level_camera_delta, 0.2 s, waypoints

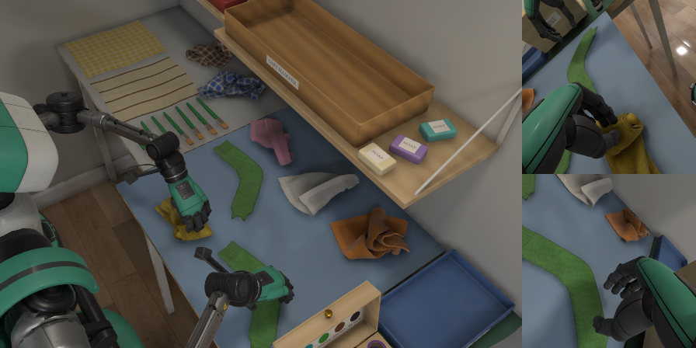R 15 1008 531, 0 100 0, 75 0 66, 42, tips 15 18 124, 21 75 125, 4 76 125, -13 76 122, -27 78 109. L -178 1048 760, -3 100 4, -61 -5 79, 9, tips 15 -36 123, 21 -59 125, 4 -62 125, -13 -57 122, -28 -59 109. Base. Camera 1092, 1 75 67, 100 -1 0

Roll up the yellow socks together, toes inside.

R500500500500500500501t500501500i500501500m500500500r500500500l500500500 L500500500487500490497t500499500i500502500m500501500r500502500l500501500 B500500500
